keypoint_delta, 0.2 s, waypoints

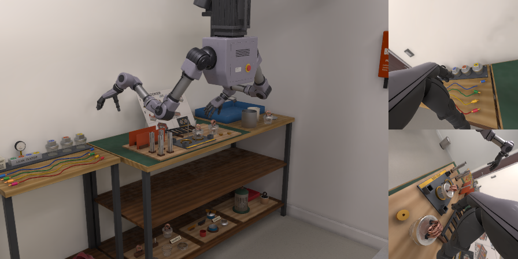R 141 736 2934, -30 91 28, -69 0 -72, 96, tips 15 -11 123, 25 100 126, 5 104 125, -16 104 122, -39 101 104. L -512 570 2432, -7 99 10, 98 9 -18, 96, tips 15 12 123, 26 -105 124, 5 -106 125, -16 -106 122, -40 -102 103. Base. Camera 897, 0 28 96, 100 0 0

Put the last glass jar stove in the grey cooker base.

R502526506496500499499500496t500500500i500504499m500500500r500500500l500500500 B500500500
